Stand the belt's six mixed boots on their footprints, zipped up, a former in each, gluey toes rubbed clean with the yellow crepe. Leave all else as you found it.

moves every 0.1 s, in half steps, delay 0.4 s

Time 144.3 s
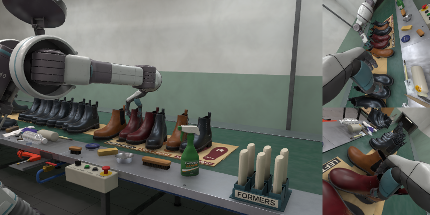C510 R451594718502600495409504542043t521524653i529587654m506589654e474527603 L327555711502596527400500505061t521483653i530402655m506402654e209513636

R499354496e490426504
R510358491499506501500e509426492
R522368483499516501500e533430470
R545392467499532501500e574444430
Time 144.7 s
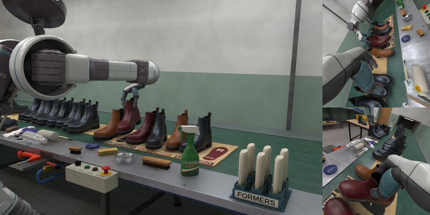C510 R445572712490595472409502541042t521525653i529586654m506589654e467517610 L326555711502596527400501505061t521483653i530402655m506402654e209513636

R566420451499546501500e602460404
R582450439497558503500e615472377
R588472433500562503500e613478359
R591490431500566503500e603482349
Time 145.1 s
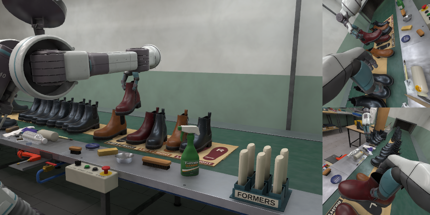C510 R448545710488595473412502548042t521525653i529586654m506589654e474503603 L326555711502596527400501505061t521483653i530402655m506402654e209512636

R593500426500568503500e591488347
R594494428500568503500e574476349
R594496425500568503500e556470354
R593494426500568503500e542466362
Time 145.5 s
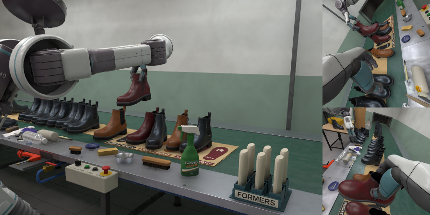C510 R464536698478595479438503579042t521525653i529586654m506589654e496498575 L327555711502596527400501505061t521483653i530402655m506402654e209513636

R590494426501568501500e529458368
R588496428500568500500e518460378
R588492428499568501500e508454387
R587496426499568501500e500454400
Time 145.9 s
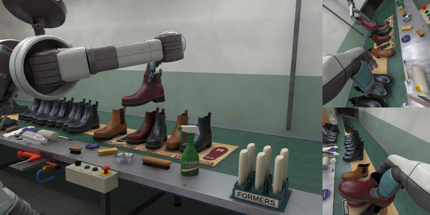C510 R482536683470595492483503598042t521525653i529586654m506589654e508492545 L327555711502596527400501505061t521483653i530402655m506402654e209513636

R587498426499566501500e496458409
R588498428499566501500e492464420
R588498428499568501500e490468433
R587500429499568501500e490474441
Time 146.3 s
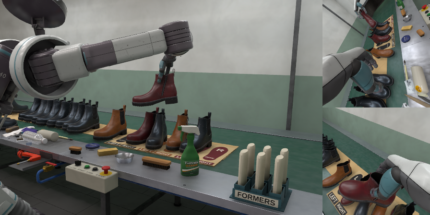C510 R501536669469595507531503595042t521525653i529586654m506589654e510483521 L327555711502596527400501505061t521483653i530402655m506402654e209512636

R585498430497568500500e497498452
R587500432497568500500e502514463
R588500430497570500500e500508470
R588498430497568500500e497494481
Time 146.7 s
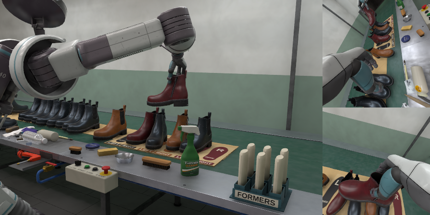C510 R519536654475595521572504569042t520525653i529586654m506589654e508477506 L327555711502596527400501505061t521483653i530402655m506402654e209512636

R587498432497568500500e502508490
R587502432497570500500e506518500
R587506432497570500500e505514509
R585522436497566500500e504506516
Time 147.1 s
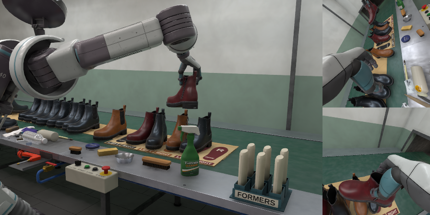C510 R537536640487594530596504527042t520525653i529586654m506589654e508478499 L327555711502596527400501505061t521483653i530402655m506402654e209513636

R579550439497564500500e506510524
R562586452497550500500e510524529
R538612471497532500500e512534525
R518624487497516500500e513544523
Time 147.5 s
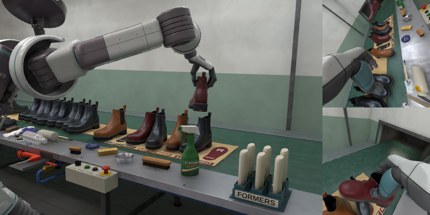C510 R556537625502595532598505479042t520525653i529586654m506589654e509481498 L327555711502596527400501505061t521483653i530402655m506402654e209513636

R506616495e512544519
R499596499t505534491i501481495m500488497e509538516
R496576498e506528513
R496554498e504518507
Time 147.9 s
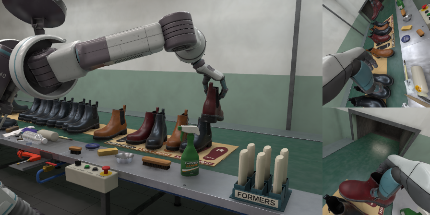C510 R567556616511595529587505450042t520525653i529586654m506589654e511488503 L327555711502596527400501505061t521483653i530402655m506402654e209512636

R499534499
R499518499
hold
hold
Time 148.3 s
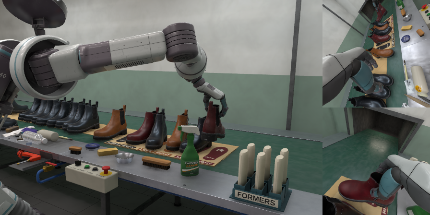C510 R567576616512595528586504449042t521525653i530586654m506589654e512494506 L327555711502596527400501505061t521483653i530402655m506402654e209513636

hold
hold
hold
hold
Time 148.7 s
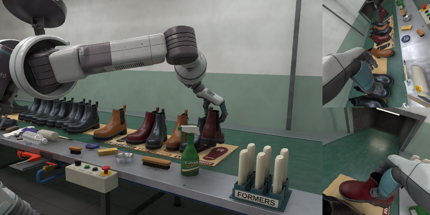C510 R567580616512595528586504449042t521525653i530586654m506589654e513495506 L327555711502596527400501505061t521483653i530402655m506402654e209513636

hold
R497512503508506490500
R497532506512512481500e507536505
R495556507514514479500e507554507
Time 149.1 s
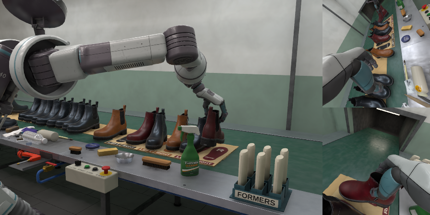C510 R567580616512595528586504449042t521525653i530586654m506589654e513495506 L327555711502596527400501505061t521483653i530402655m506402654e209513636

R498562507511510485500
R498556504506506492500 L500500500
R500538500
R499524499
